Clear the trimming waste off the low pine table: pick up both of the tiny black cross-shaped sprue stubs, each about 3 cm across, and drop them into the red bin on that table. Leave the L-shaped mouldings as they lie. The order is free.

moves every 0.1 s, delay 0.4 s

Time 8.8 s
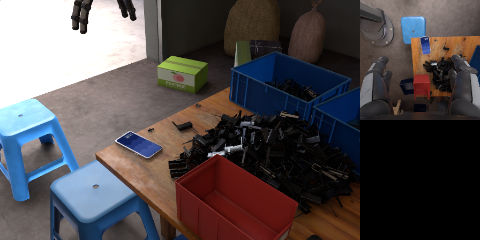C533 R454566474500600500573500568126t518426647i518574647m482574647r482426647e434505459

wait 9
R501500501500499500500
R506500505500492500500t500506500i500494500m500494500r500506500
R511500511500484500500t500512500i500489500m500489500r500511500
R517500517500476500500t500511500i500489500m500489500r500511500
R522500521500469500500t500509499i500490499m500490499r500510499
R523500522500467500500t500506500i500489500m500489500r500511500
R523500523500466500500t500505500i500489500m500489500r500511500
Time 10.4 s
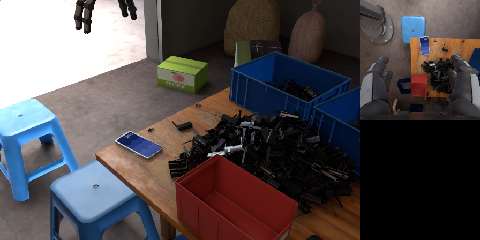C533 R456566475500600500567500574124t518430647i518570647m482570647r482430647e435505460

R524500523500466500500t500505500i500488500m500488500r500512500
R524500522500467500500t500507500i500489498m500489498r500511498
R523500522500467500500t500508500i500489493m500489493r500511493
R522500522500468500500t500508500i500488487m500488487r500512487
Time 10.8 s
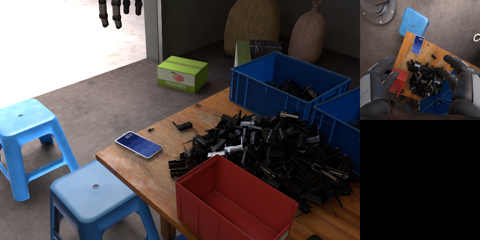C533 R465566484500600500526500596097t518442647i518555647m482555647r482445647e443505468

R518500518501473500500t500509497i500488486m500488486r500512486
R514500513501480500500t500509494i500489491m500489491r500511491
R507500507500489499500t500509490i500490496m500490496r500510496
R502500502t500511487i500497499m500497499r500503499
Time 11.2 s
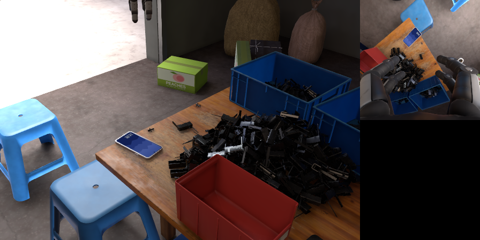C533 R475566494500600500475500597073t518451647i518540642m482540642r482460642e454505478

Rt500511490i500496499m500496499r500504499
Rt500508495r500502500
Rt500507498i500498500m500498500r500502500
Rt500497502i500496499m500496499r500504499
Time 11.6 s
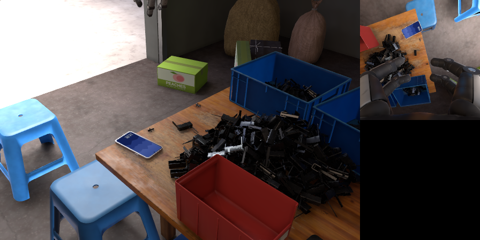C533 R480566499500600500452500588047t518463638i518526631m482526631r482473631e461505484

Rt500499500i500499500m500499500r500501500
R500502500t500502498i500498499m500498499r500502499
R500506500t500505499i500501501m500501501r500499501e501505500
R500509500e501509500
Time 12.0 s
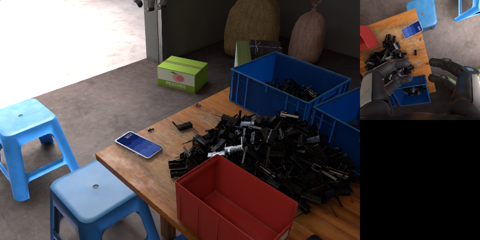C533 R480566499500600500452500588034t518474631i518524630m482524630r482476631e460505484

R500512500e501512500
R500515500i500501500m500501500r500499500e501515500
R500519500e501519500
R500522501e501521500
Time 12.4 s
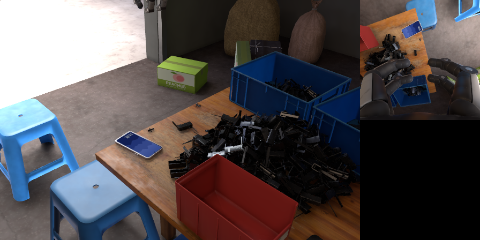C533 R480568499500600500452500588031t518476631i518523630m482523630r482477631e460506484

R500524501e501521500
R500526500e501521500
R500528500e501521500
R500528500e501521500
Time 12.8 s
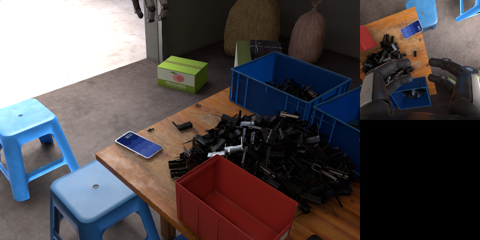C533 R480575499500600500452500588031t518476631i518524631m482524631r482476631e460512484

R500528500e501521500
R500528500e501522500
R500529500e501522500
R500528500e501521500
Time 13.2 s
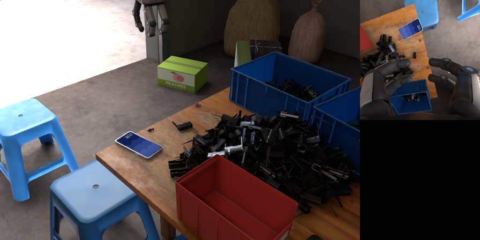C533 R480585499500600500452500588032t518476631i518524631m482524631r482476631e460523484

R500528500e501522500
R500528500e501522500
R500528500e501521500
R500529500e501522500
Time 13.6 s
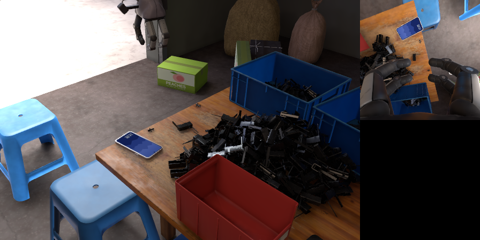C533 R480595499500600500452500588032t518476631i518524631m482524631r482476631e460532484

R500529500e501521500
R500529500e501521500
R500527500e501521500
R500528500e501522500
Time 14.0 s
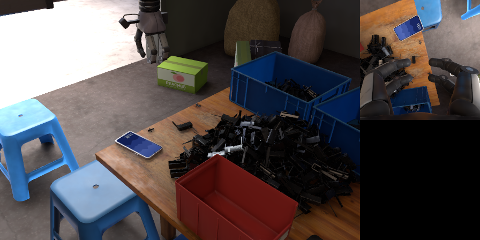C533 R480605499500600500452500588032t518476631i518524631m482524631r482476631e460542484

R500529500e501522500
R500529500e501521500
R500529500e501521500
R500529500e501522500
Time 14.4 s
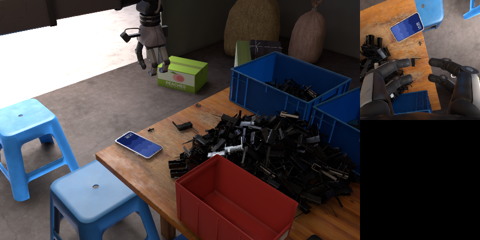C533 R480615499500600500452500588032t518476631i518524631m482524631r482476631e460552484

R500529500e501522500
R500529500e501521500
R500528500e501521500
R500528500e501522500
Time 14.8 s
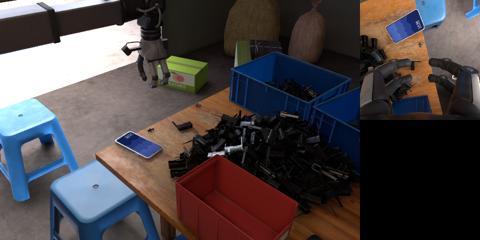C533 R480625499500600500452500588032t518476631i518524631m482524631r482476631e460562484

R500528500e501521500
R500528500e501522500
R500528500e501521500
R500528500e501521500
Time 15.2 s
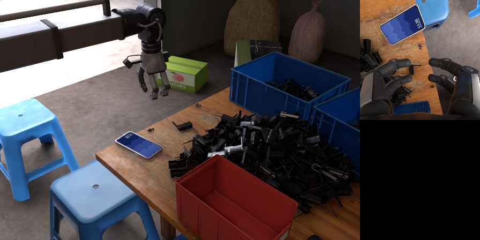C533 R480635499500600500452500588032t518476631i518524631m482524631r482476631e460572484

R500528500e501522500
R500528500e501522500
R500528500e500522500
R500527500e501521500
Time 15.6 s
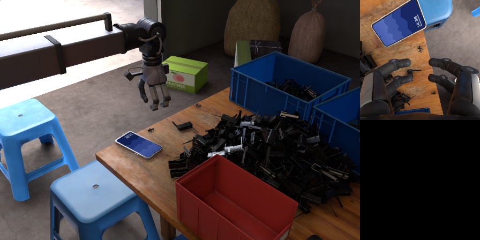C533 R480645499500600500452500588032t518476631i518524631m482524631r482476631e460582484

R500525500e501521500
R500522500e501522500
R500518500e501518500
R500512500e501512500
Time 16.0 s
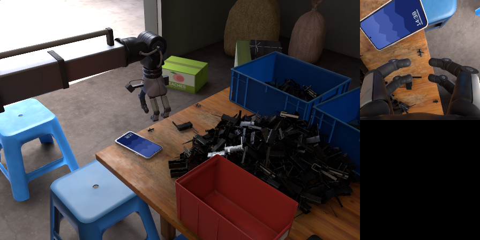C533 R480654499500600500452500588032t518476631i518524631m482524631r482476631e460592484

R500507500e501507500
hold
hold
hold
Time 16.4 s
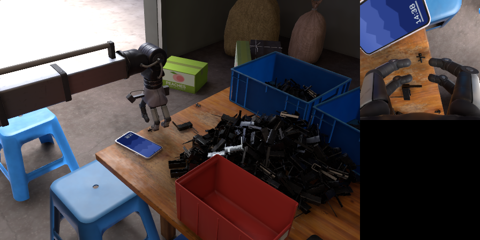C533 R480663499500600500452500588032t518476631i518524631m482524631r482476631e460602484

hold
R500501501
R500502500
R500502500
R500502500
R500503500
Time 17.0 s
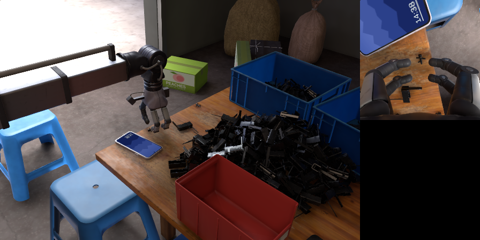C533 R480665499500600500452500588032t518476631i518524631m482524631r482476631e460603484

R500504500
R500504500
R500504500
R500505500
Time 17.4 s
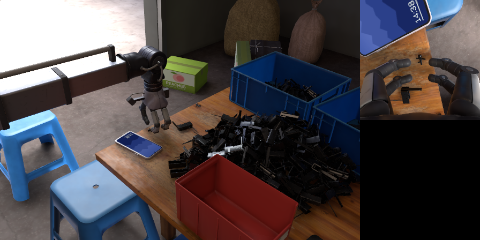C533 R480666499500600500452500588032t518476631i518524631m482524631r482476631e460604484

R500505500
R500505500
R500505500
R500505500
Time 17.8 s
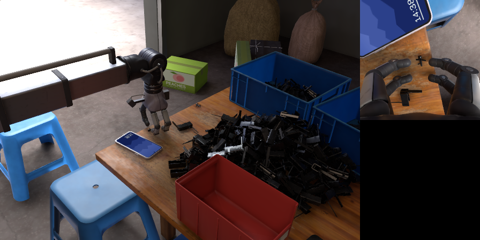C533 R480668499500600500452500588032t518476631i518524631m482524631r482476631e460606484

R500499500e500498500
hold
Ri500500502m500500502
hold
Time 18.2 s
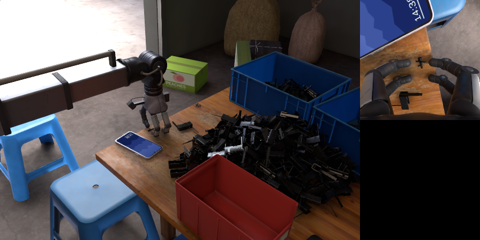C533 R480669499500600500452500588032t518476630i518524630m482524630r482476630e460608484

Ri500499500m500499500
hold
R500499500
hold
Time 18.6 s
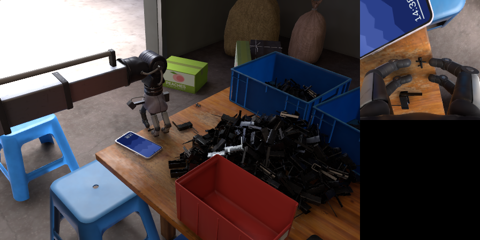C533 R480669499500600500452500588032t518476631i518524631m482524631r482476631e460608484

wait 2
R500500501t500505500i500495500m500495500r500505500
hold
R500500501i500495500m500495500r500505500
Rt500503500i500495500m500495500r500505500
Ri500495500m500495500r500505500
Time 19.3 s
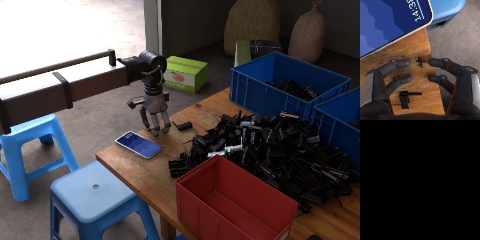C533 R480669499500600500452500588031t518476631i518523631m482523631r482476631e460607484

Rt500503500i500495500m500495500r500505500
Rt500503500i500495500m500495500r500505500
Rt500499500i500499500m500495500r500505500
Rt500499499m500495500r500505500
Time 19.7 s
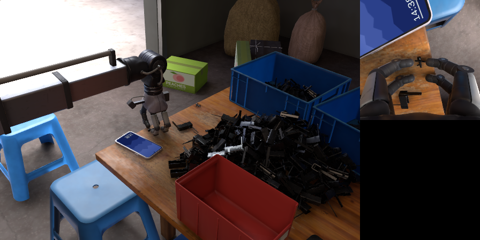C533 R480669500500600500452500588020t518482631i518518631m482518631r482481631e460607484

Ri500500499m500495500r500505500
Rm500495500r500505500
Rm500495500r500505500
Rt500503499i500497499m500498498r500502498
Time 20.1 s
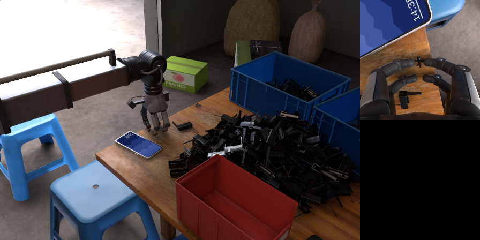C533 R480669500500600500452500588016t518483631i518515631m482512631r482487631e460607484

Rt500506498i500494497m500495496r500505496
Rt500506500i500499500m500498499r500503499
Rt500503499i500497499m500497499r500503499
Rt500504498i500494497m500494497r500506497
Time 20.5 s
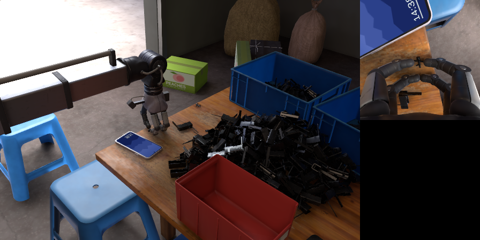C533 R480669500500600500452500588016t518482630i518514630m482507631r482493631e460607484

Ri500493497m500494497
Rr500505497
R500497500e500497500
R500491500e500491500
R500484500e500484500
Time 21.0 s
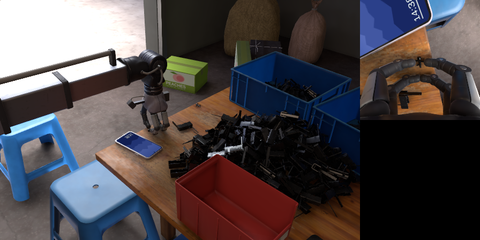C533 R480669499500600500452500588014t518485630i518515630m482506630r482494630e460607484

R500478500e500480500
R500473500e500478500
R500472500e500478500
R500471500e500478500
R500471500e500479500
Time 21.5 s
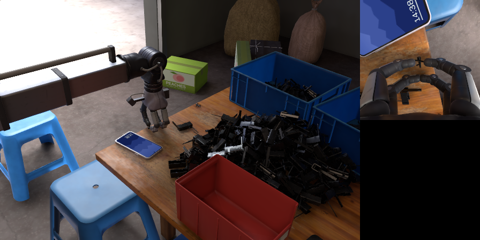C533 R480665499500600500452500588014t518484630i518515631m482506630r482494630e460604484

R500472500e500478500
R500471500e500479500
R500472500e500479500
R500471500e500479500
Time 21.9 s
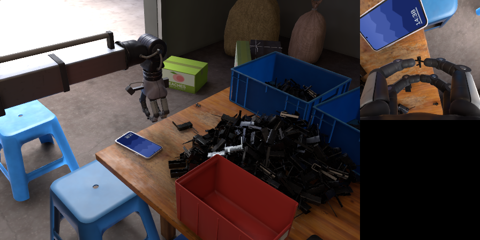C533 R480655499500600500452500588014t518484630i518515631m482506630r482494630e460594484

R500472500e500478500
R500472500e500478500
R500472500e500478500
R500476500e500479500
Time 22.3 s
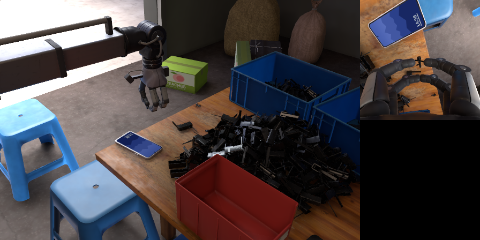C533 R480645499500600500452500588014t518484630i518515631m482506630r482494630e460584484

R500482500e500482500
R500491500e500491500
hold
hold
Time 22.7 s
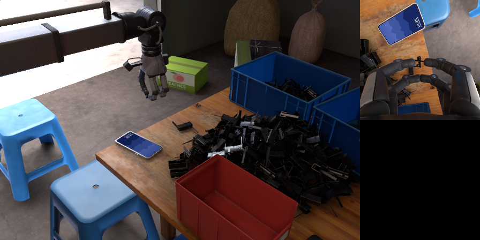C533 R480635499500600500452500588014t518484630i518515631m482506630r482494630e460574484

hold
hold
R506500489
R513500477
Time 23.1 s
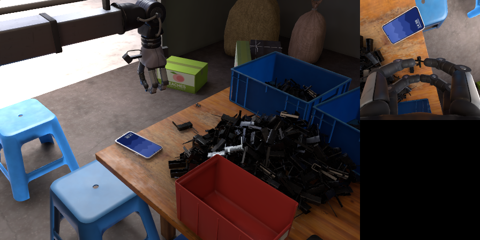C533 R480630499500600500452500588014t518484630i518515631m482506630r482494630e460569484

R519500466
R523500458
R525500453
R524500454
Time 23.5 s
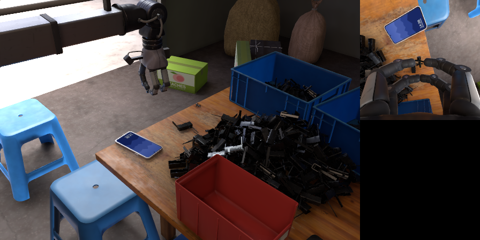C533 R481630498500600500452500588014t518484630i518515631m482506630r482494630e461569483

R524500455
R525500455
R525500455
R525500453
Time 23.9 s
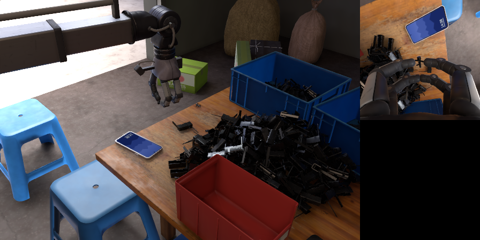C533 R492630477500600500452500588014t518484630i518515631m482506630r482494630e469569467

R524500454
R525500453
R524500455
R525500455
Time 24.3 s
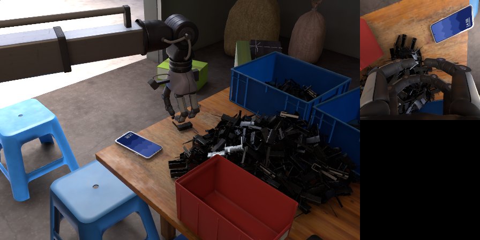C533 R503630457500600500452500588014t518484630i518515631m482506630r482494630e479569449

R525500455
R525500455
R524500455
R524500455
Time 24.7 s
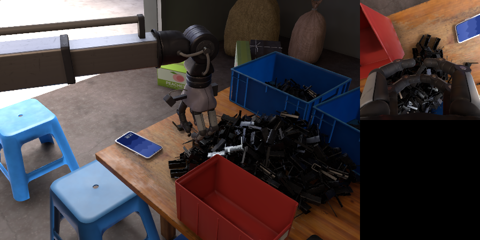C533 R514630436500600500452500588014t518484631i518515631m482506630r482494630e489569431

R525500453
R524500455
R519500464
R514500474
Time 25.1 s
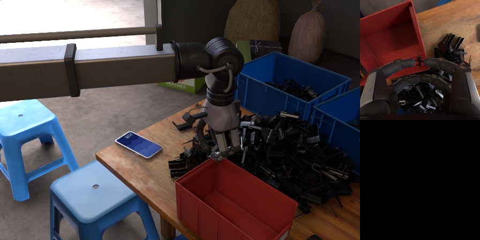C533 R525630416500600500452500588014t518484631i518515631m482506630r482494630e499569414

R508500486
R503500495
hold
hold
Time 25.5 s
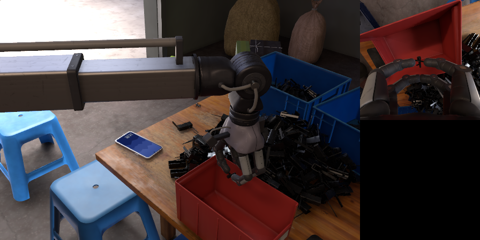C533 R534630399500600500452500588014t518484631i518515631m482506630r482494630e509569397

R500500500500499500500t500502500i500497499m500497499r500503499
Rt500501500i500499500m500499500r500501500
Rt500499500i500501500m500501500r500499500
Rt500498500i500502500m500502500r500498500
Rt500497499i500503499m500502499r500498499
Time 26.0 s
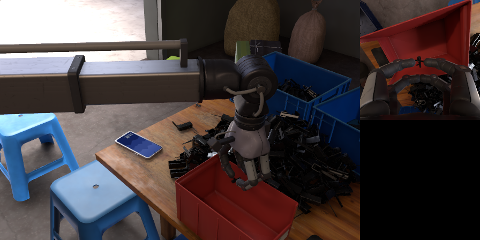C533 R536630396500600500452500588014t518484631i518515631m482506630r482494630e511569394

Rt500494500i500507500m500512500r500489500
Rt500491500i500511500m500516500r500485500
Rt500494500i500508500m500514500r500487500
Rt500498500i500503500r500492500
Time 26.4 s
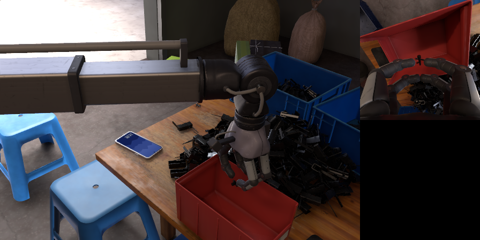C533 R536630396500600500451500587016t518484631i518515631m482507631r482492631e511569394

Ri500499500
hold
hold
R498500512500504500500
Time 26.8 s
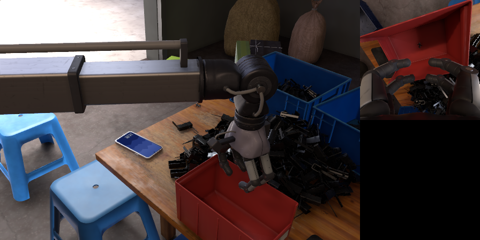C533 R536630396500600500451500587033t518475631i518525631m482521631r482479631e511569394

R497500526500509500500
R496500539500512500500
R495500548500515500500
R494500550500517500500
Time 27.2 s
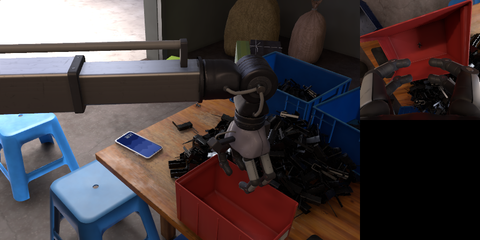C533 R536630397500600500452500588032t518476631i518524630m482524630r482476631e511569394

R494500550500517500500
R494500551500517500500
R495500552500517500500
R495500551501517500500
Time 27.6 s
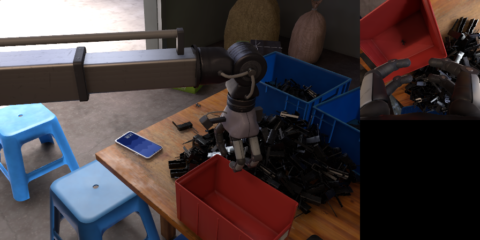C533 R534630415500600500471500596032t518476631i518524630m482524631r482476631e509569409

R494500551501516500500
R494500551500516500500
R494500551500517500500
R494500551501517500500
